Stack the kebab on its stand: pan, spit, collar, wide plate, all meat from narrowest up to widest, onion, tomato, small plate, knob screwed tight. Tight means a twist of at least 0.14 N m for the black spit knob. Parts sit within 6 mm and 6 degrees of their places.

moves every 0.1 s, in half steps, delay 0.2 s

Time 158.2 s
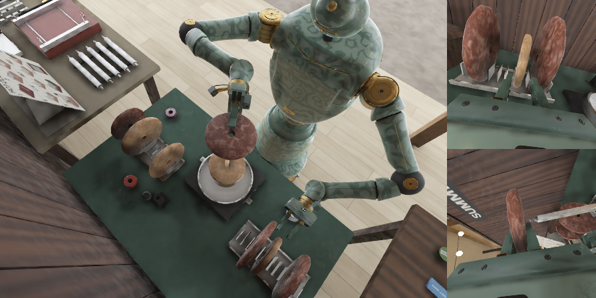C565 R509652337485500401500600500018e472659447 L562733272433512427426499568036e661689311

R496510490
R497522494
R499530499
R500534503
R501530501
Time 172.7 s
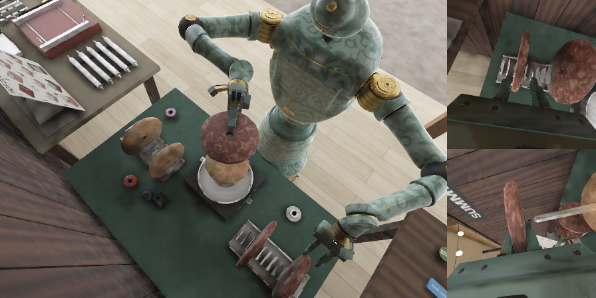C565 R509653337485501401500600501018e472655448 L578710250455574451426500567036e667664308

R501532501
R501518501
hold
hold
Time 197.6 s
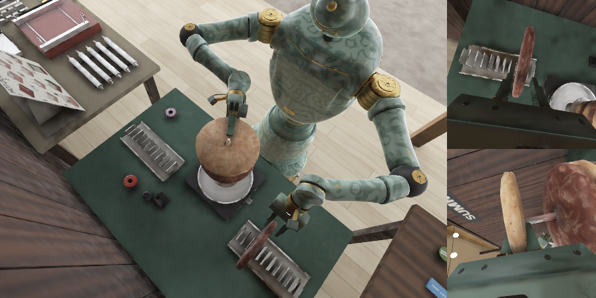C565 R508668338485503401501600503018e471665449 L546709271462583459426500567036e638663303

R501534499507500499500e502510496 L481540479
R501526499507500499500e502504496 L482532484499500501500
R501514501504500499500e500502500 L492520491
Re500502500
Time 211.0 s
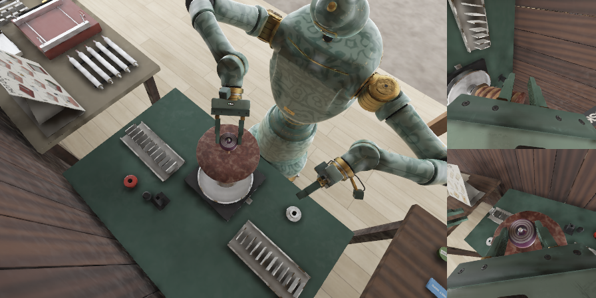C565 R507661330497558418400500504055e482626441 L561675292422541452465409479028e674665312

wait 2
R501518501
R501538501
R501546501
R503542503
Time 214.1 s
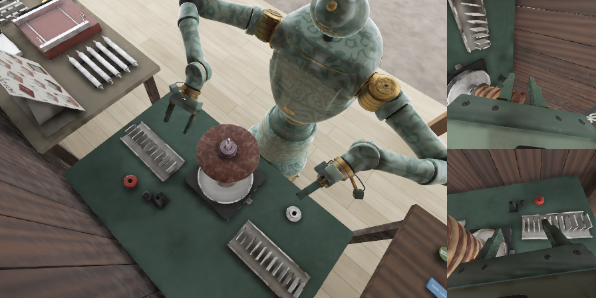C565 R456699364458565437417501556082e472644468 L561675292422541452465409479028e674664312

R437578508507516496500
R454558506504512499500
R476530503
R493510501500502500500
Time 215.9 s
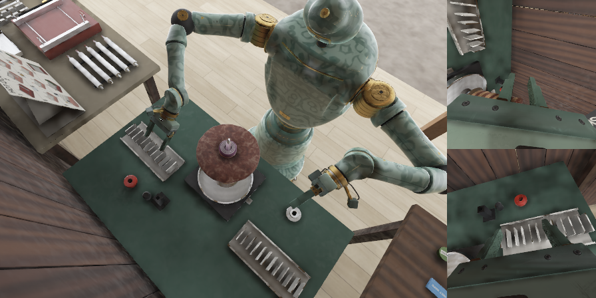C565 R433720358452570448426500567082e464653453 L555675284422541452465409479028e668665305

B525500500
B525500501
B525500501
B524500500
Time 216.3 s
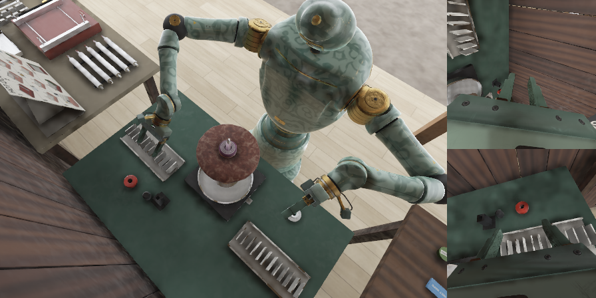C565 R426720351452570448426500568082e457653445 L548675277422541452465409479028e661665297

B523500500
B523500500
B521500500
B519500501
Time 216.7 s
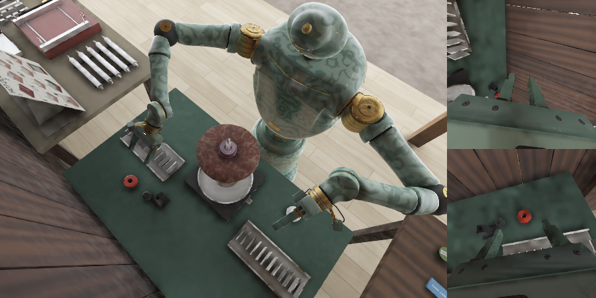C565 R419720342452570448426500567082e450653437 L541675269422541452465409479028e654665290

B517500501
B515500500
B513500500
B510500500
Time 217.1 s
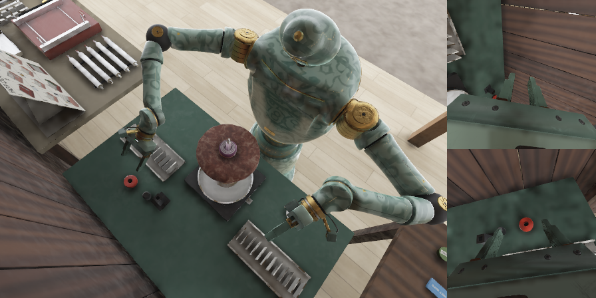C565 R414720336452571448426500567082e444653431 L536675263422541452465409479028e648665283

B507500500
B504500500
hold
hold
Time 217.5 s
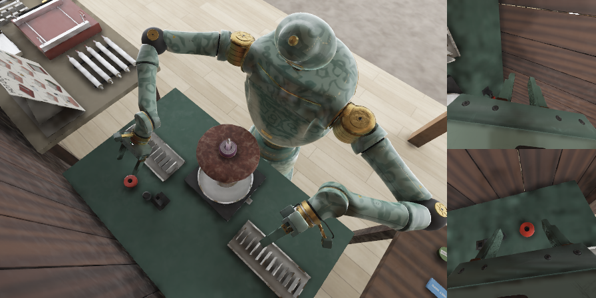C565 R410720332452571448426500567082e441653428 L532675259422541452465409479028e645665280

R500522500
R497548500
R496568501
R497574503
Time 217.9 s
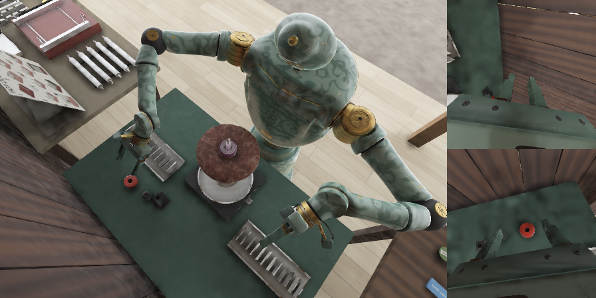C565 R410722332452570448426500567082e441654427 L532675259422541452465409479028e645665280

R499566501
R500548500
R500526500
hold
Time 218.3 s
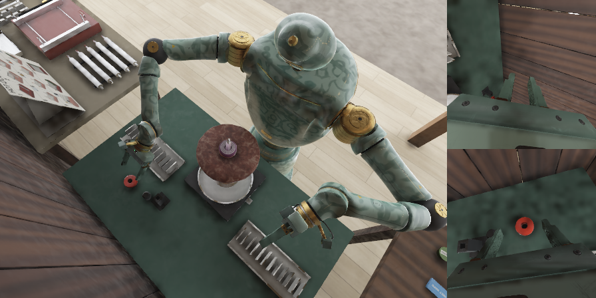C565 R409737332452571448426500567082e440663424 L532675259423541452465409479028e645665280

hold
hold
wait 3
R490518492
R481538482
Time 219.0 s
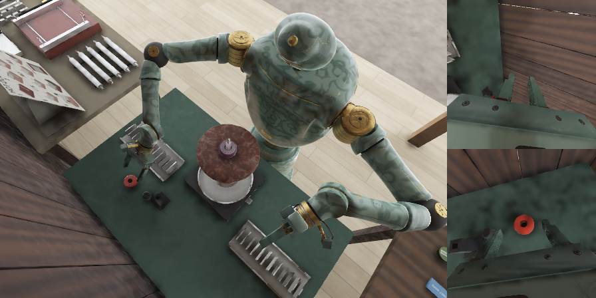C565 R409740332452571448426500567082e441665423 L532675259422541452465409479028e645665280

R481546479
R482540484
R486536488499502499500
R492530491
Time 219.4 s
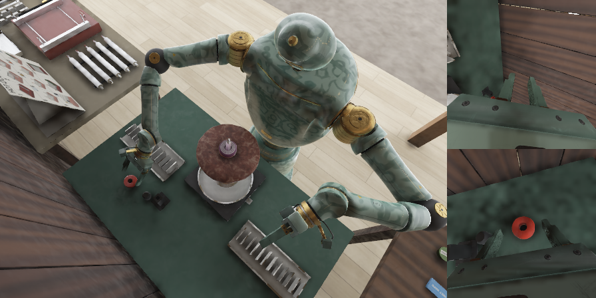C565 R406747329452571448426500567082e441669418 L532675259423541452465409479028e645665280

R497518494
hold
hold
hold
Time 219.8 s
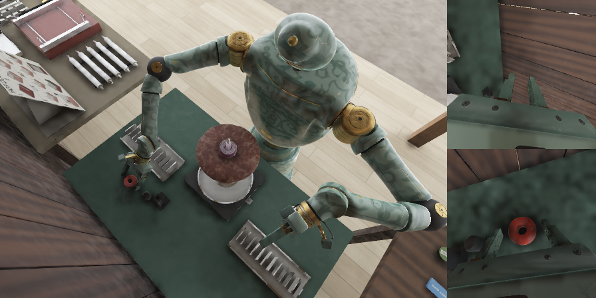C565 R404753327453571448427501568082e443673414 L532675259423541452465409479028e645665280

R500498500501500501464
hold
hold
hold
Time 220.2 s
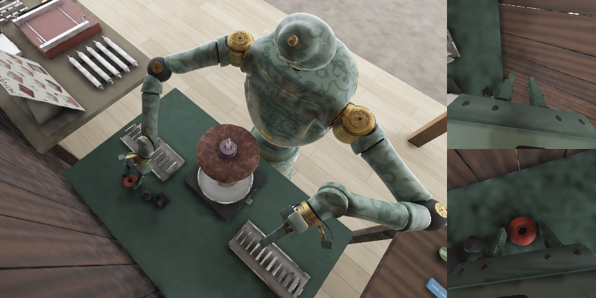C565 R404753327452571448427500568055e443673413 L532675259422541452465409479028e645665280

hold
hold
hold
R500468503500500500496
R500434503
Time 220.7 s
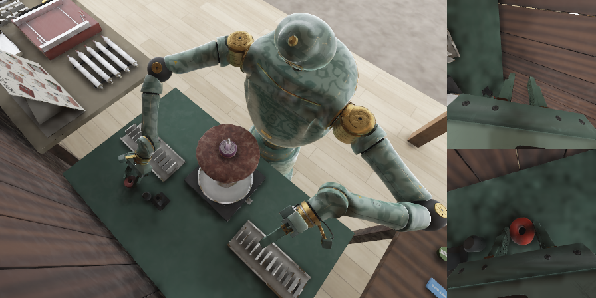C565 R404753327452571448427500568049e443673413 L532675259422541452465409479028e645665280

R501408501
R501394501e493430519
R500384500e498424521
R500378500e502426523
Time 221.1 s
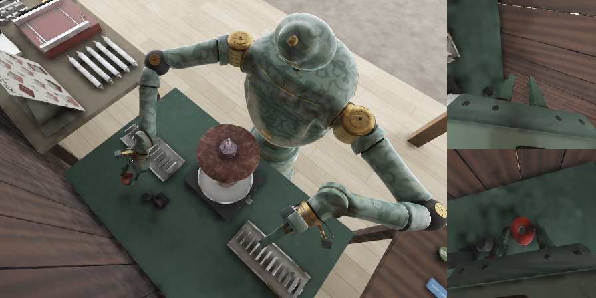C565 R404741327452571448427500568048e441666417 L532675259422541452465409479028e645665280

R501394501e503442521
R501422501e503460516
R500458500e503478506
R500486500500498500500e501490501
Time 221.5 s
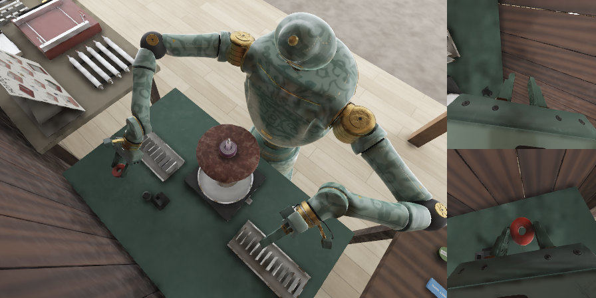C565 R404717327452571448427500568048e441651421 L532675259422541452465409479028e645665280

hold
hold
hold
B492500500
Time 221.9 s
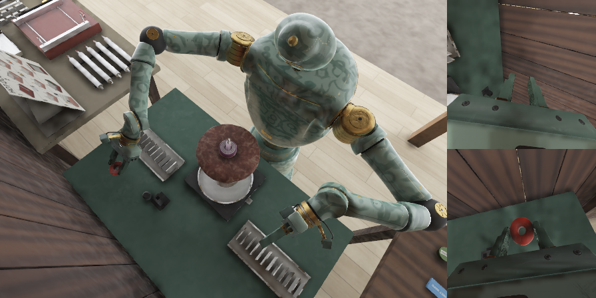C565 R404712327452571448426500567048e442648422 L532675259422541452465409479028e645665280

B478500500
B464499500
B453499500
B446499500
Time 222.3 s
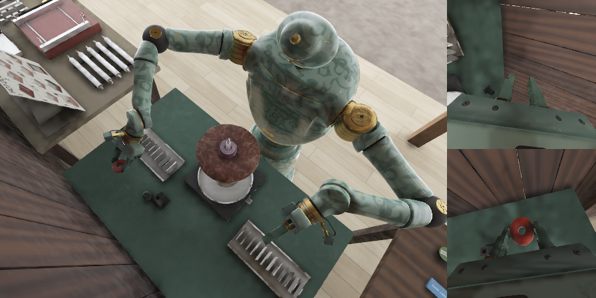C565 R408713331453571448426500567048e445648425 L536675263423541452464409479028e648665283

B443499500
B444499500
B450499500
B460499500
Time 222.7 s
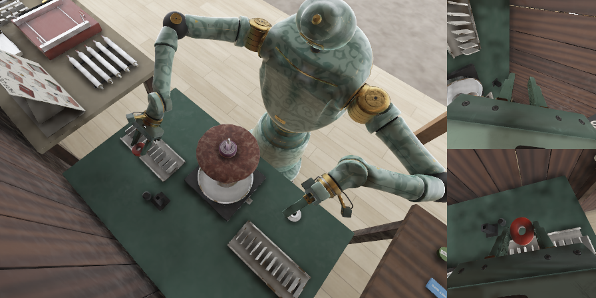C565 R423712349452571448426500567048e459648442 L552675281422541452465409479028e663665300

B473499500
B488500500
hold
R497502497
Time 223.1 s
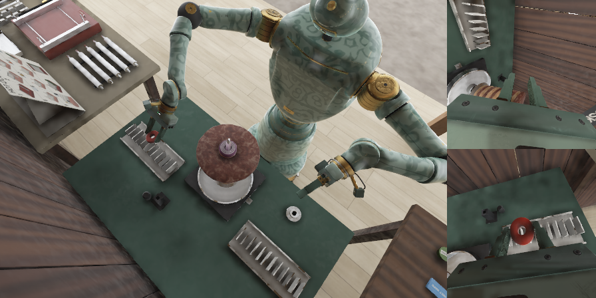C565 R433712361452571448426500567048e471648455 L562674293422541452465409479028e674665313

hold
hold
hold
hold
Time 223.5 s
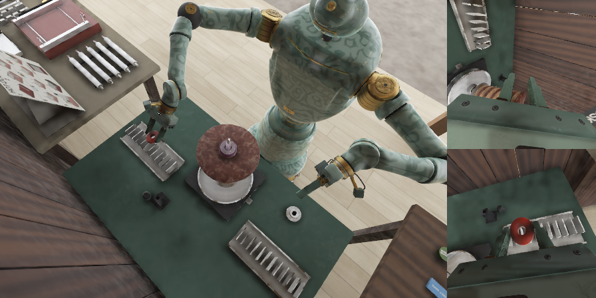C565 R433712361452571448426500567048e471648456 L562675293422541452465409479028e675665313

hold
hold
R523476495500492500500 L508518503492506494540
R546450488500484500500 L517540504481512485540
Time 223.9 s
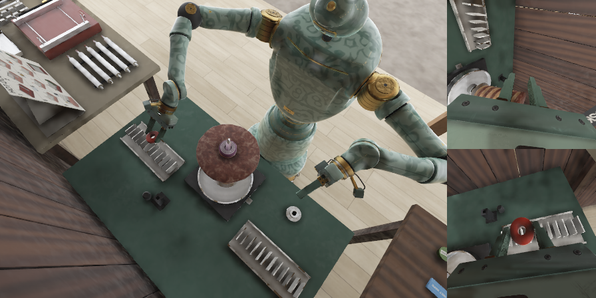C565 R433712361452571448426500567048e471648456 L561675293422541452465409479028e674665313

R566426483500478500500 L525556507473518479540
R579414480500472500500 L528566507467522476520
R586410479500470500500 L529574509466524474500
R587410477500468500500 L531576507465524473500
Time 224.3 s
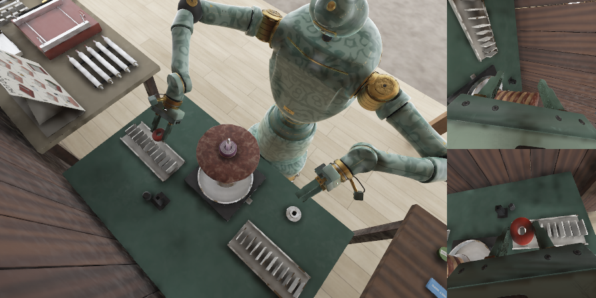C565 R444701358459571442418500557048e472643458 L565684294423544454452412497087e678665315

R589408479500468500500e515454502 L531576507466524471500
R589408479501468499500e517454501 L531574507466524471500
R589406479501468499500e516462497 L531574507466524471500
R589408479499470499500e516466491 L531576507466524471500
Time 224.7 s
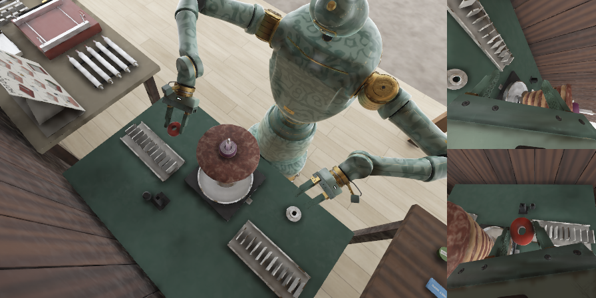C565 R462681353473570434407499537048e474634460 L571701295424548456437428529088e684666319

R586410479499470499500e518464487 L531576507466524474500
R585412480500470500500e518468481 L531576507465524473500
R570428485500474500500e515476481 L531574507466524471500
R552446488501482499500e512482486 L529576506466524471500
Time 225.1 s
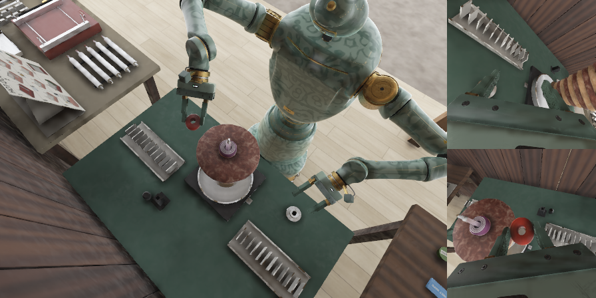C565 R480662348488571430401499516048e478626459 L578717297427552456433453557088e687667322

R527470494499490499500e506490492 L529572506467524473500
L529570506469522474500
L524558505473518479500
L515540505481512485500
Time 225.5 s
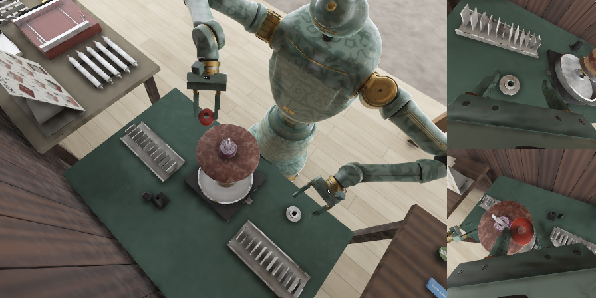C565 R490653346497571429400500504048e481622456 L585734298430556456439485578088e687670322

L510520502490506492500
L504506502497502497500
hold
hold
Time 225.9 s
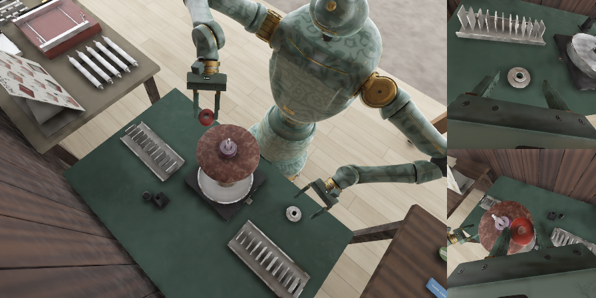C565 R489653346497570429400500504048e481622456 L588741298432557455445500583088e686672322

hold
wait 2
R522500483
R543500461
R559502446
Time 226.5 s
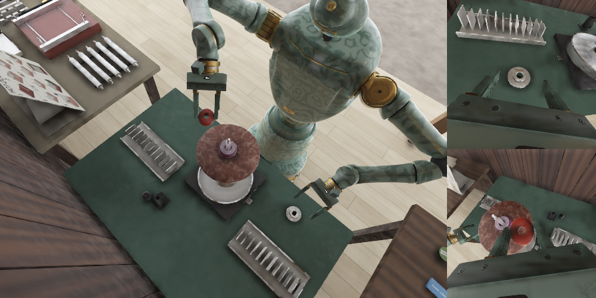C565 R489653346497570429400500504048e481622456 L587741298432557455444500583088e686672322

R565502444e533474438
R558502450500500500500
R544502463
R524514479
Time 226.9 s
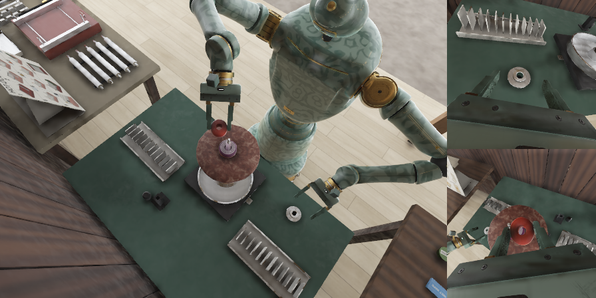C565 R501653336497571429400500504048e486618444 L587741298432557454444500583088e686672322

R507528493
R500534500
R500534503
R501520501
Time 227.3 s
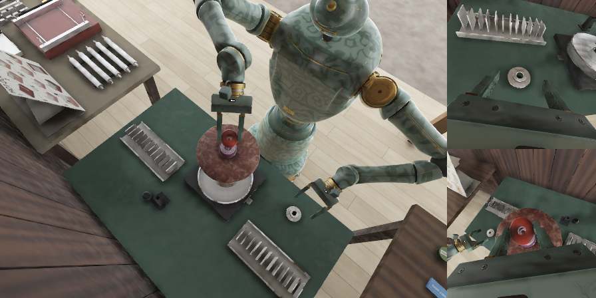C565 R507657330497571429400500504048e488618438 L587741298432557455444500583088e686672322

hold
hold
hold
hold
R500510503 L486516491
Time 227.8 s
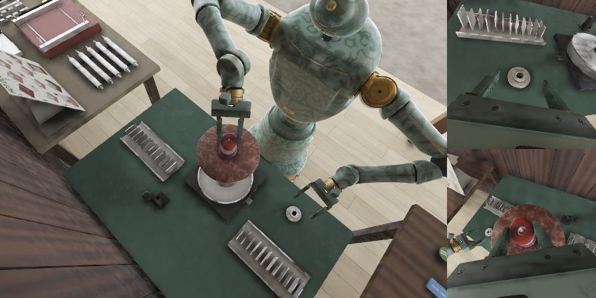C565 R507661330497570429400500504048e487619438 L587741298432557455444500583088e686672322

R500522503e500500500 L473532482
R500528500 L470536479
R501524501 L475534482
R501522504 L481532488
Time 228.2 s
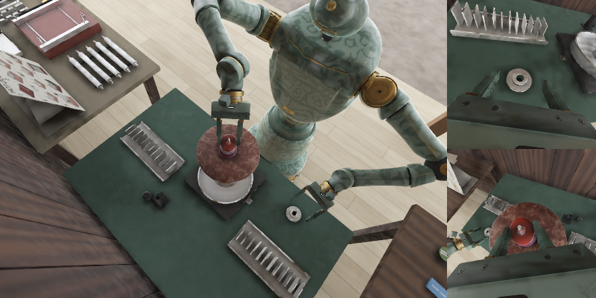C565 R507665330497570429400500504047e487619438 L584746296432557455445500583088e683676320

R501518504 L486528491
R501510501 L493516495
hold
hold
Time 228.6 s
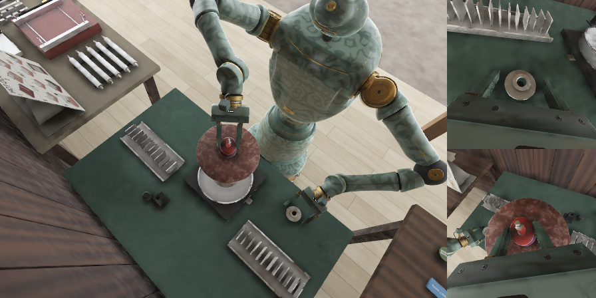C565 R507669331497570429400500504048e486621437 L580753293432557455445500583088e677681318

R501500501500500500525 L501498501500500500467
hold
R500500500
R500498500
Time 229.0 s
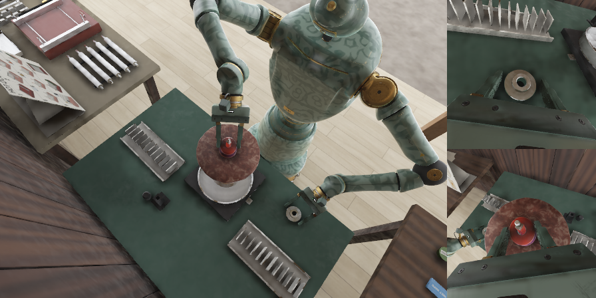C565 R507669331497570429400500504068e486621437 L580753293432557455445500583064e677682318

hold
hold
R500476518 L500470500500500500490
R500456538501502501500 L497438500
R487452555500506500500 L487416506500504500500
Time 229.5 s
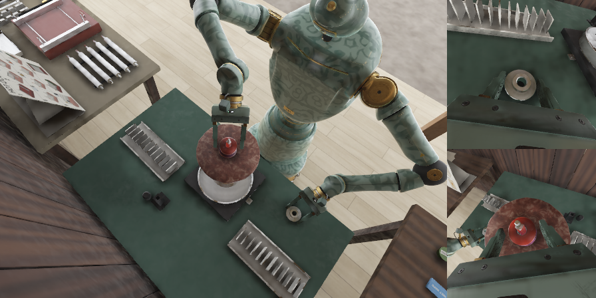C565 R507669330497570429400500504073e486621437 L580753293432557455445500583063e677682318

R467464562500514500500e495480563 L474408513500508500500
R436484572500526500500e494486573 L454400518500510500500
R412502582501534499488 L441398521500514500500
R405518586503538497500e476524575 L436398525500516500500
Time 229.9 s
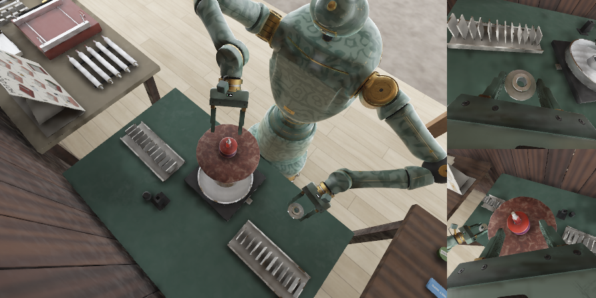C565 R504661341493570429400500509073e485617448 L577737294431558456447500585063e680675318

R406530587506542495500e475534568 L435398527499516501500
R414546586508544488500e476544560 L436398525499516501500
R419560587509546483500 L436396525500516500500e449468473
R427572583511546479500e483542547 L436398525501516499500e446462473
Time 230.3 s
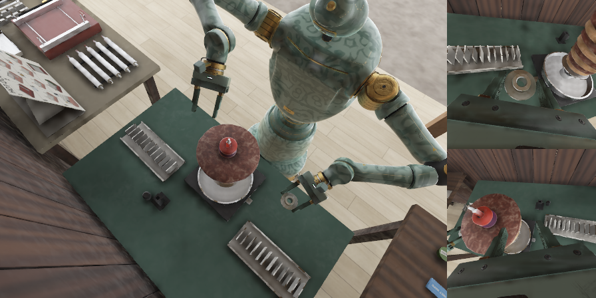C565 R485664359476572434407502536061e481621465 L563715299427557464456500590063e674670314

R434578582511548476500e481552542 L436396525500516500500e440460476
R436584582513548475500 L438398527500514500500
R435582583513548475500 L435396526501514501500
R438582583511546476500e493548536 L438396527501516501500
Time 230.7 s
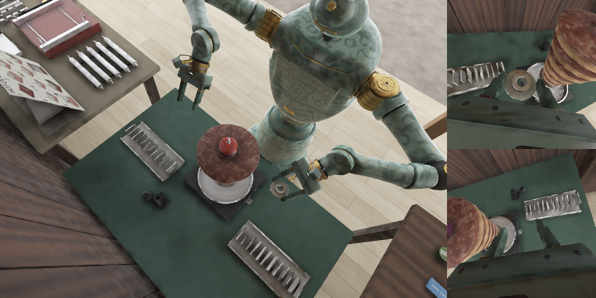C565 R469678377468580449425511565061e477631476 L549693304423558473467500594063e663663308

R441580581511546476500e493550531 L439398525499516501500
R441580581513546475500e496544528 L439400525499514501500
R441580581513546475500e497540524 L439402525499514501500
R442580579511546476500e498538518 L452420522500512500500
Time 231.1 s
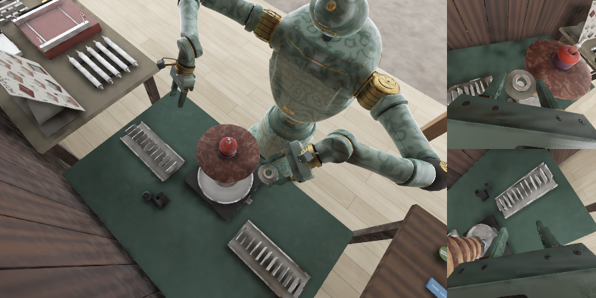C565 R455696394469589467455517588061e475642484 L535671309420558482478500597063e648653305

R444578578511546476500 L467440514501508501500
R447576578511544476500 L483468508500504503500
R447574578510544475500e497534503
R445574577508544476500e493530493
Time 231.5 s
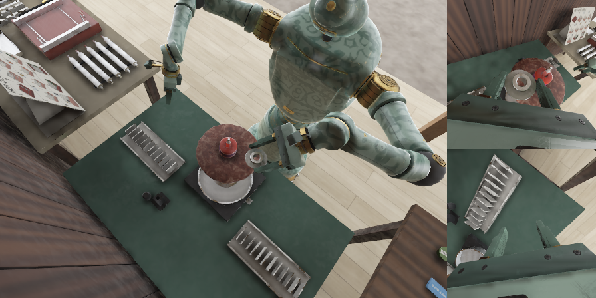C565 R442714412479596485491514599061e475650488 L524653313419558489486500599063e635644306

R447574572510544478500 L503498500500500500500
R456558559509536483500
R470542544506526489500
R483520523503514494500
